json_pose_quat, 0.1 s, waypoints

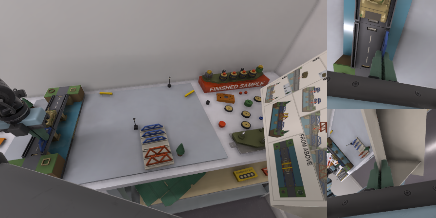R 480 -365 1256, 5 51 -86, -7 -86 -51, 3. L 317 502 958, 6 2 -100, 42 -91 1, 3. Base. Head 15 46. Camera 138 21 1404, 67 18 -72, 26 -97 0
{"right": {"position": [0.480, -0.365, 1.256], "rotation": [0.265, -0.963, 0.043, -0.016], "gripper": 0.003}, "left": {"position": [0.317, 0.502, 0.958], "rotation": [0.003, -0.976, -0.213, -0.031], "gripper": 0.003}, "base": [0.000, 0.000, 0.000], "head": [0.262, 0.803]}

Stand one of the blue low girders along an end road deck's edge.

{"right": {"position": [0.480, -0.364, 1.257], "rotation": [0.266, -0.963, 0.043, -0.017]}, "left": {"position": [0.314, 0.502, 0.957], "rotation": [0.003, -0.976, -0.214, -0.029]}, "head": [0.269, 0.803]}
